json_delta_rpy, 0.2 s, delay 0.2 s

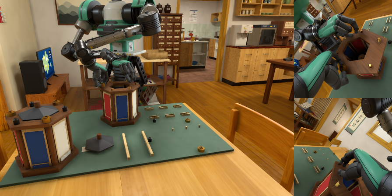R 273 251 215, 16 47 -87, 29 82 50, 14, tips 16 33 124, 24 62 125, 6 62 125, -10 40 66, -21 39 60. L 393 151 194, 0 0 -100, 100 8 0, 10, tips 18 -29 106, 18 -65 108, 6 -44 65, -10 -41 58, -21 -40 53. Base. Camera 1122 775 468, -84 -42 -34, -45 89 0

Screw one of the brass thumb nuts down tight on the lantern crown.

{"right": {"grip": 0.32}, "left": {"position": {"x": -0.6, "y": 0.8, "z": -0.1}, "rotation": {"roll": -0.2, "pitch": -0.1, "yaw": -21.1}, "grip": 0.00, "thumb": {"thumb_x": 0.8, "thumb_y": -2.1, "thumb_z": -0.1}, "index": {"index_x": 0.6, "index_y": 1.9, "index_z": -1.0}, "middle": {"middle_x": 0.0, "middle_y": 0.0, "middle_z": -1.0}, "little": {"little_x": -0.4, "little_y": -1.1, "little_z": -0.9}}}
